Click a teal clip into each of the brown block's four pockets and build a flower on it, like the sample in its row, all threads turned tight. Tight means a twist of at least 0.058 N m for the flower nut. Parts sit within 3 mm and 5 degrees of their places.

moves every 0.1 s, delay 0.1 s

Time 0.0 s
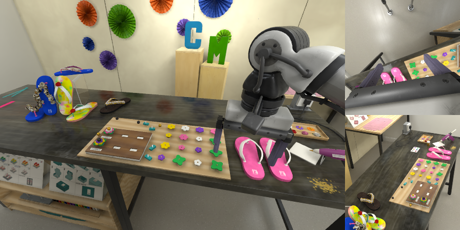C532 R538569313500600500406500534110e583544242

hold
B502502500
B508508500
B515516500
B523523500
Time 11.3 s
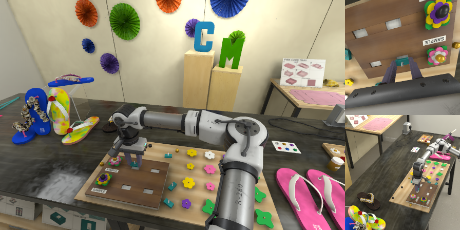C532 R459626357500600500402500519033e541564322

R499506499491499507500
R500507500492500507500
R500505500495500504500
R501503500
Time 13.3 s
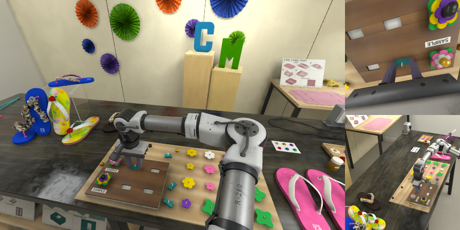C532 R459630357500600501402500519033e542564322

R500498500
R500497500
hold
hold
R500498500
R500500500500500500513
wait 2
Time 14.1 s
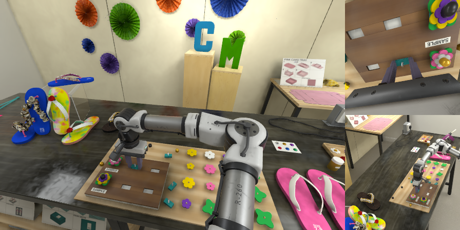C532 R459630357500600500402500519033e542564322

hold
R500498500
R501486500
R505473503
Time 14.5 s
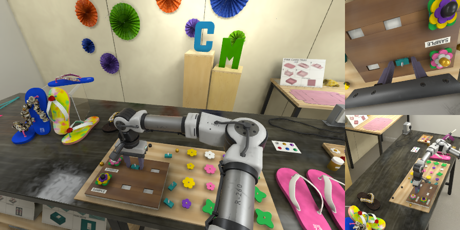C532 R459629357500600500402500519046e542563322

R521470512500497500500
R538475522500494500500
R551486529500493500500
R556495531500493500500
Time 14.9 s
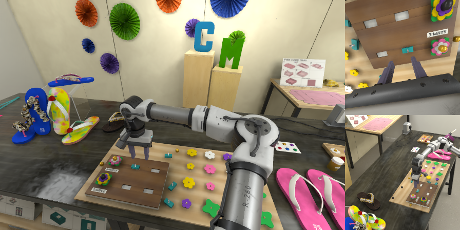C532 R470618363500600500401499513046e549560317

R553504529500493499500
R546509525500493499500
R531517517
R516521509500498500500
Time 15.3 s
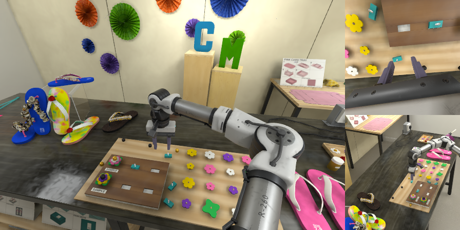C532 R490620374500600500400500504046e557564312

R505517503
R501509501
hold
R499501500
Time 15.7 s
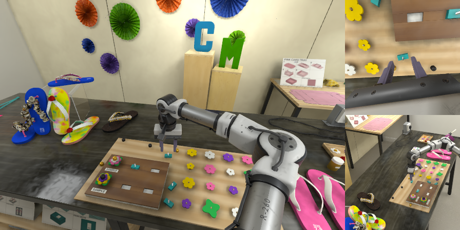C532 R493626376500600500400500503046e557567313

hold
hold
R500508500
R499516500
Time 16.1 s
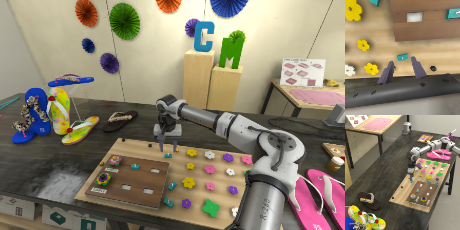C532 R493627376500600500400500503046e557567313

R499520500
R500517500
R500511500
hold
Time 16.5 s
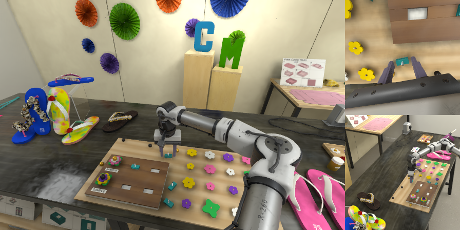C532 R493634376500600500400500503046e557571313

hold
R500499500500499500460
R500500500500499500460
R500500500500500500460
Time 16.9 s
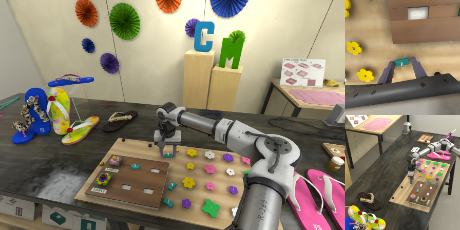C532 R492634376500600500400500502046e557571313

hold
hold
R500500500500500500466
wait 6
R500488500
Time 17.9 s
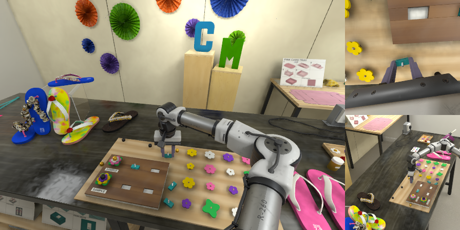C532 R492634376500600500400500502033e557571313

R499474498
R494463488500503500500
R487461476500505500500
R479473463500508500500
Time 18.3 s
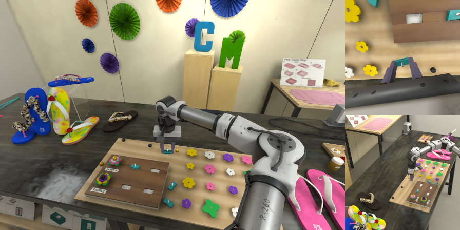C532 R491623373500600500400500505033e558564311

R475489455499510500500
R477504459499509500500
R483513469499506500500
R490519481499504500500
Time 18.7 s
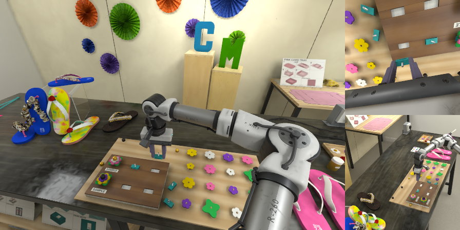C532 R481619356500600501401500517033e559560310

R495519491
R498514497
R499508500
R500503500
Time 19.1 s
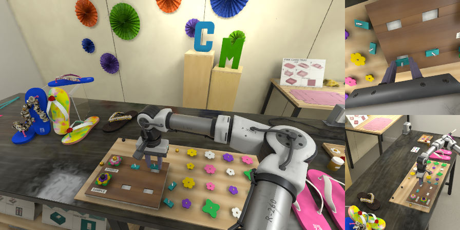C532 R479626353500600500402500519033e559563310

hold
hold
hold
R499502500496500504500
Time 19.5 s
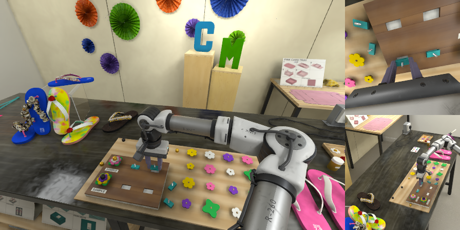C532 R479626353500600500402500519033e559563310

R499505500491500507500
R500506500492500507500
R501506500495500504500
R501503501
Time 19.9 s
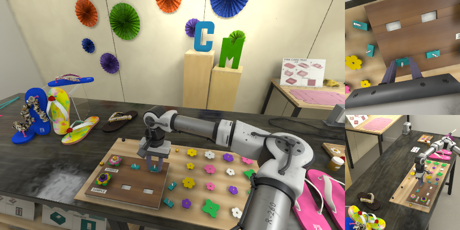C532 R479629353492599490402494519033e560568310

R502502502
R502501501504500497500
R501501500507500495500
R500501500508500494500
